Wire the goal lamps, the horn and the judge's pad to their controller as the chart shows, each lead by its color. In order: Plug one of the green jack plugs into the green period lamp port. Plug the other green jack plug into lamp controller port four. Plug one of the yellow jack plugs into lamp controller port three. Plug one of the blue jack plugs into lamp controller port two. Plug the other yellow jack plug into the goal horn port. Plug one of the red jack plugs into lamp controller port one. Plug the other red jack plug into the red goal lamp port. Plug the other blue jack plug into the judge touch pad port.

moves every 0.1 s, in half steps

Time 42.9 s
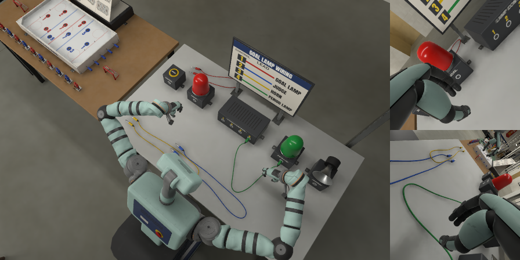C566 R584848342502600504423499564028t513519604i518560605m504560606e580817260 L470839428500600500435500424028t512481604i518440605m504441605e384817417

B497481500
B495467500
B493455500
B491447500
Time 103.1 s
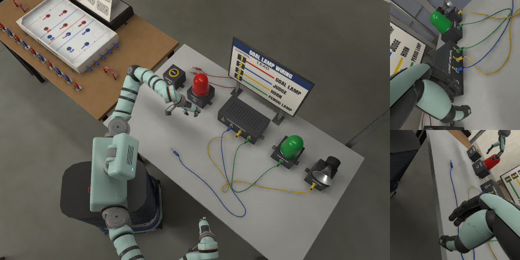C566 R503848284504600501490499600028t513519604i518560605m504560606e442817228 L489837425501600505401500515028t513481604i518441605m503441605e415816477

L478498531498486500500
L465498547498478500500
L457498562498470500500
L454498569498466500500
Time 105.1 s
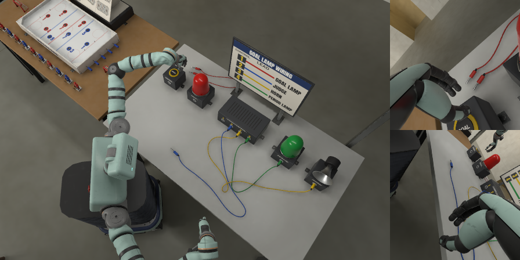C566 R503848284504600501490499600028t513519604i518560605m504560606e442817228 L478844507497600494450493414028t513481604i518441605m503441605e394813479

L568522579500488502500
L570526575500492502500
L571530569498492500500
L559538555500494500500
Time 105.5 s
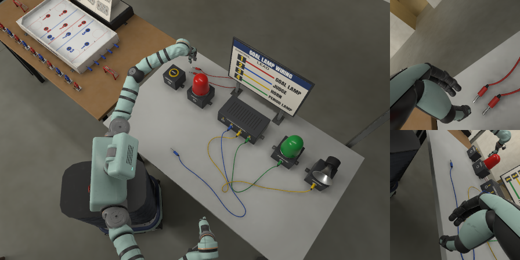C566 R503848284504600501490499600028t513519604i518560605m504560606e442817228 L493850524496599490457489411028t513481604i518441605m503441605e418822477

L546544538502496500500
L525540519
L510534504
L502518498
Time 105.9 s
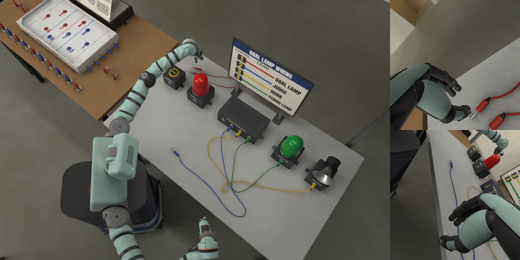C566 R503848284504600501490499600028t513519604i518560605m504560606e442817228 L499859530495599490459489410028t513481604i518441605m503441605e429827474

L500504498
hold
hold
hold
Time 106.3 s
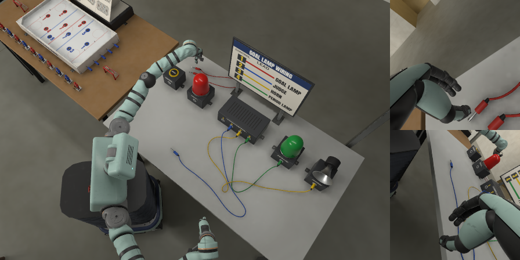C566 R503848284504600501490499600028t513519604i518560605m504560606e442817228 L500860530496599490458489410028t513481604i518441605m503441605e429827474

hold
L495496495
hold
hold
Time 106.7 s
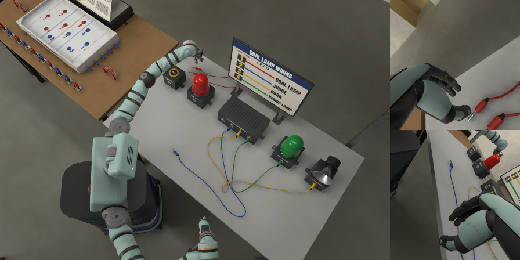C566 R503848284504600501490499600028t513519604i518560605m504560606e442817228 L499860530496599490458489410028t513481604i518441605m503441605e429827474

hold
L498512498502498500500
L499528496504496501500
L499542496506494501500
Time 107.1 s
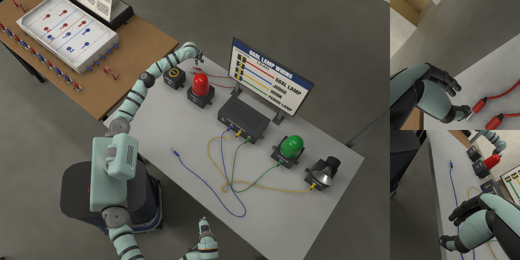C566 R503848284504600501490499600028t513519604i518560605m504560606e442817228 L500863530495600492460491409028t513481604i518441605m503441605e428828475

L499548496506492501500
L497550495506492501500
L496546497506492501500
L498538498
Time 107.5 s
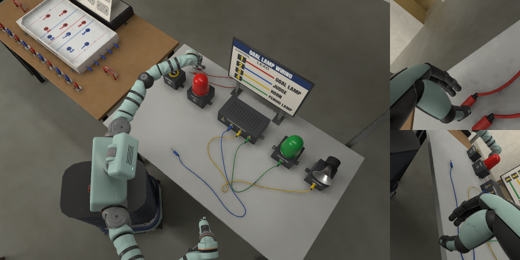C566 R503848284504600501490499600028t513519604i518560605m504560606e442817228 L500875530495600496466495406028t513481604i518441605m503441605e426832476

L498530498
L496522497e505504497
L496514497
L498504498
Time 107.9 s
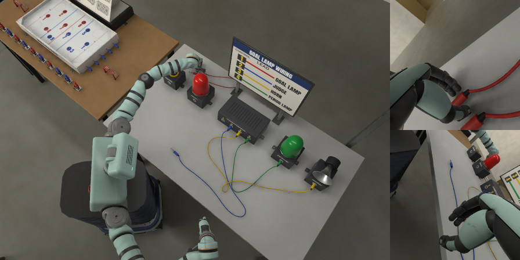C566 R503848284504600501490499600028t513519604i518560605m504560606e442817228 L500880529495600497466495406028t513481604i518441605m503441605e426833476

L498504498i500499500
hold
hold
Lt500495500i500504500m500505500
Lt500490501i500510501m500510501
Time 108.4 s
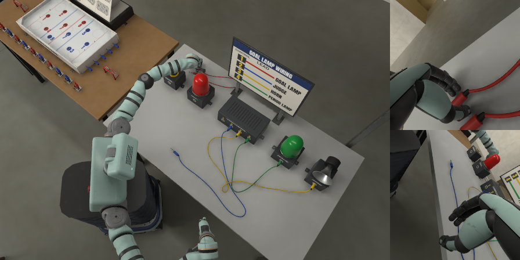C566 R503848284504600501490499600028t513519604i518560605m504560606e442817228 L500880529495600497466496406027t513480604i517441605m503441605e426833476

Lt500490500m500510500
Lt500496500i500506500m500505500
Lt500498499i500505499
Lt500496498i500505498m500502499
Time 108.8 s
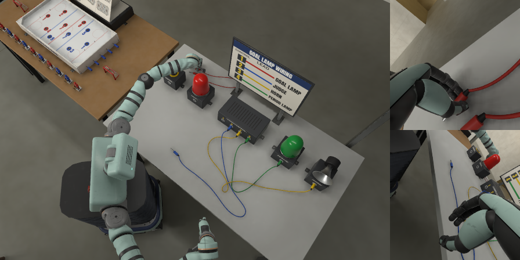C566 R503848284504600501490499600028t513519604i518560605m504560606e442817228 L500880529495600497466496406013t513473605i517447606m503449606e426833476

Lt500490497i500507498m500504498
Lt501487496i500509497m500505498
hold
hold
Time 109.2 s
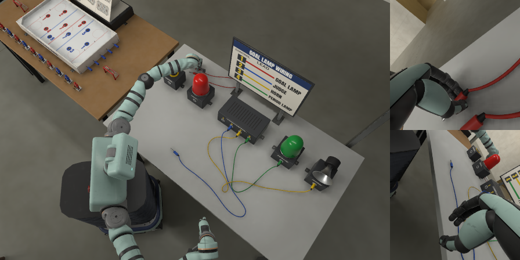C566 R503848284504600501490499600028t513519604i518560605m504560606e442817228 L500880529495600497466495406009t513471604i518449605m503450605e426833476

L498486498m501505498
L498466498
L496442499
L494422497
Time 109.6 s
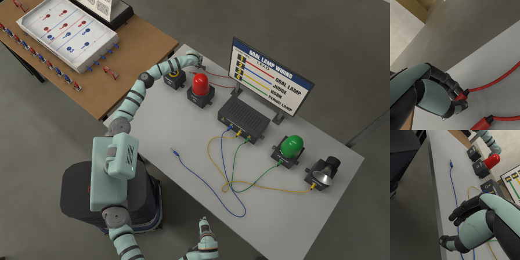C566 R503848284504600501490499600028t513519604i518560605m504560606e442817228 L500872530495600496466495406009t513471604i518449605m504450605e426831476

L490406490
L487398483
L480394476502504498500
L473398469507508495500
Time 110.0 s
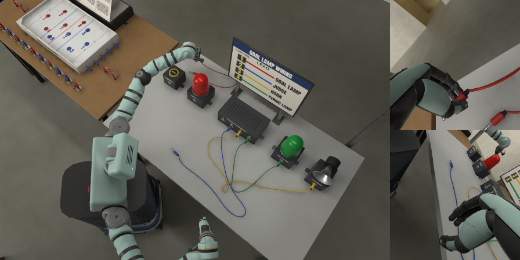C566 R503848284504600501490499600028t513519604i518560605m504560606e442817228 L497850526496600498464497407009t513471604i518449605m504450605e423824476

L466404462512512492500
L461410455516516489500
L454414449517518487500
L451420445516518489500
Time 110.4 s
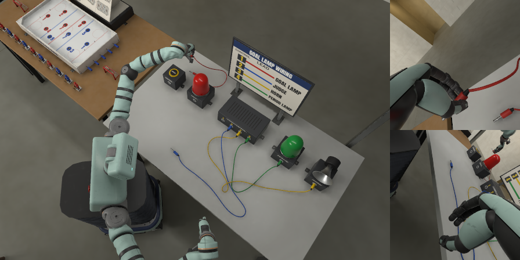C566 R503848284504600501490499600028t513519604i518560605m504560606e442817228 L488831516506599511453512412009t513471604i518449605m504450605e407816479

L449422440516518489500
L449424440514520488500
L449424440514520488500e438488493
L449426440517518487500e444494492
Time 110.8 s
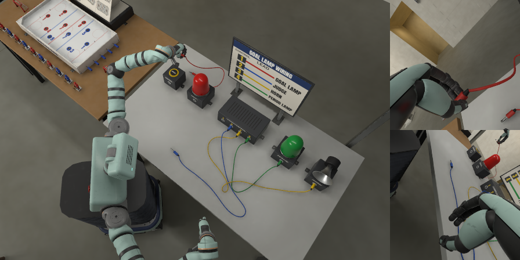C566 R503848284504600501490499600028t513519604i518560605m504560606e442817228 L477815504517596522444528422009t513471604i518449605m504450605e390811478

L449426440517518487500e451496491
L447426440514518488500e457496492
L447426440514520488500
L449426440515520486500
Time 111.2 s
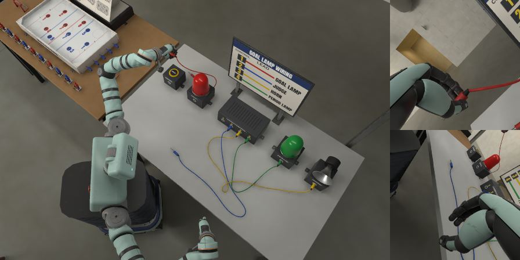C566 R503848284504600501490499600028t513519604i518560605m504560606e442817228 L467799491531590531437543435009t513471604i518450605m504450605e378811476

L449428440513520486500
L449428440511520484500
L451426441511520482500e486508498
L452428439511520482500e496508501
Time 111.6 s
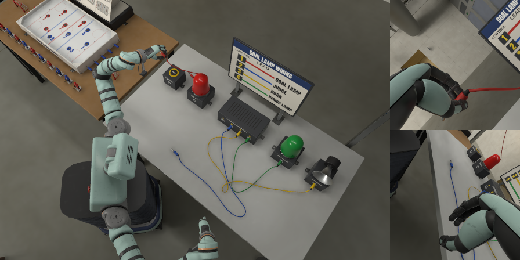C566 R503848284504600501490499600028t513519604i518560605m504560606e442817228 L456783479547582534436557450009t513471604i518450605m504450605e372812475

L451428441511520482500e502504502
L449428440511522482500e508500503
L450428439511522482500
L453430441511520482500
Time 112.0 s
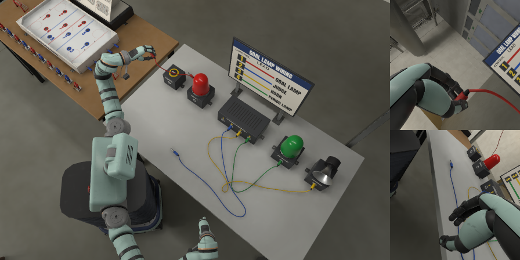C566 R503848284504600501490499600028t513519604i518560605m504560606e442817228 L446767466562571532438570465009t513471604i518450605m504450605e373812475

L459436446509518483500i499506498
L464442451509518485500
L468452460506514487500e542486503
L473462469506512491500e528486501
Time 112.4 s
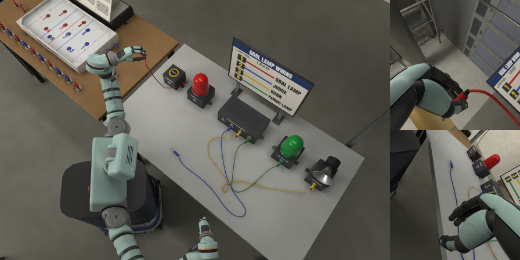C566 R503848284504600501490499600028t513519604i518560605m504560606e443817228 L439756456573562529442578476009t513471604i517449605m504450605e380809476

L482472477503510492500
L485476483503506494500
L490486490
L497492495500502498500
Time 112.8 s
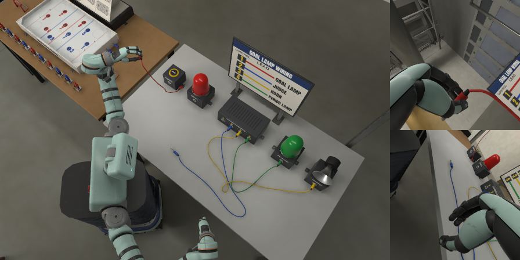C566 R503848284504600501490499600028t513519604i518560605m504560606e442817228 L436752453575560528444580480009t513471604i517449605m504450605e378807474

hold
hold
hold
L496498499
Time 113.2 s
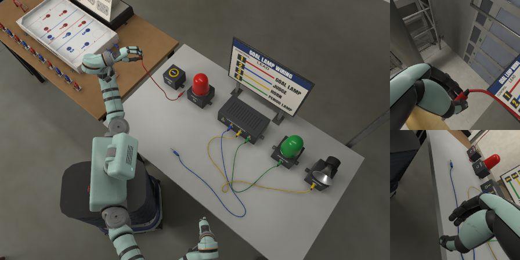C566 R503848284504600501490499600028t513519604i518560605m504560606e442817228 L436752453576559527444580480009t513471604i517449605m504450605e378807474

hold
hold
hold
hold
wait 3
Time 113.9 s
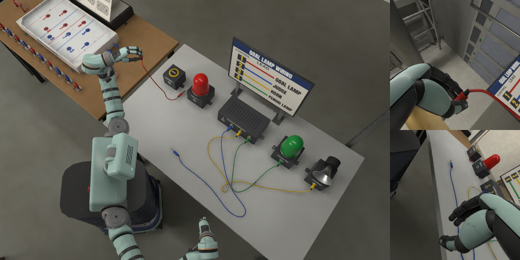C566 R503848284504600501490499600028t513519604i518560605m504560606e442817228 L436752453576559527444580480009t513471604i517449605m504450605e379807474

hold
hold
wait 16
Li500505499m500506497
hold
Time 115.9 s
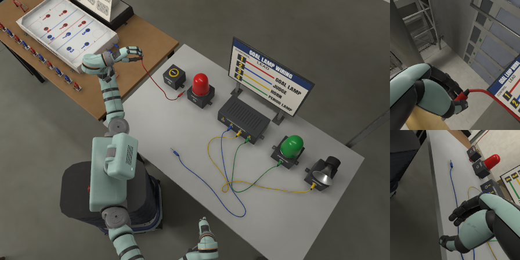C566 R503848284504600501490499600028t513519604i518560605m504560606e442817228 L436752453576559527444580480009t513471604i517449605m504450605e379807474

hold
hold
hold
hold
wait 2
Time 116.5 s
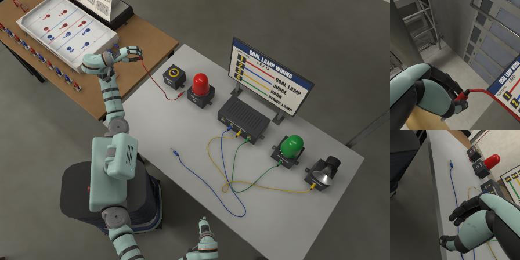C566 R503848284504600501490499600028t513519604i518560605m504560606e442817228 L436752453576559527444580480009t514471604i518449605m503451605e379807474

hold
hold
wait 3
L494496497500502498500
L487496481498510489500
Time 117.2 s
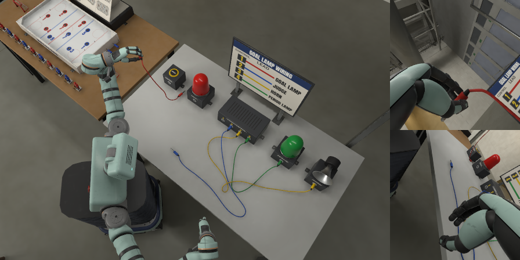C566 R503848284504600501490499600028t513519604i518560605m504560606e442817228 L436752452577558526445581481009t514471604i518449605m503451605e379807475

L480494464497522483500e580516520
L477492455498526479500e611510515
L479494456498526479500
L480498454498526479500
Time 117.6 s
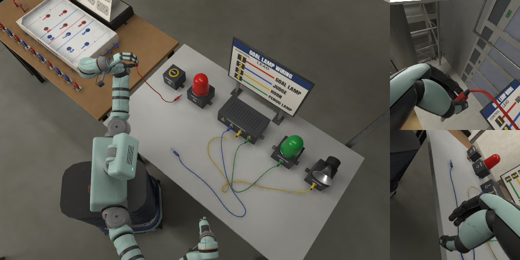C566 R503848284504600501490499600028t513519604i518560605m504560606e443817228 L432751442589545508456589489009t514471604i518449605m503451605e398810477

L484504453497528481500t499488496i500506498m500505498
L505524448499528492500
L530544444502524502500
L550556458504520513500e568528492
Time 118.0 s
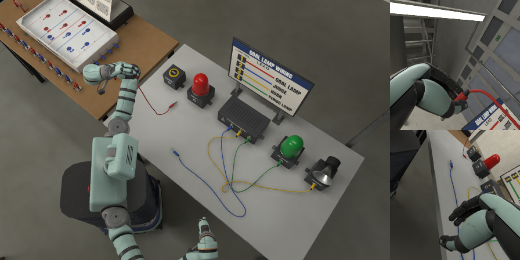C566 R503848284504600501490499600028t513519604i518560605m504560606e442817228 L436758430591541491458591497009t513471604i518449605m503450605e412813477

L561560474506518521500e566536491
L562560480508516524500e558544494
L562560484508514524500e554544491
L564560485510514526500e555546487
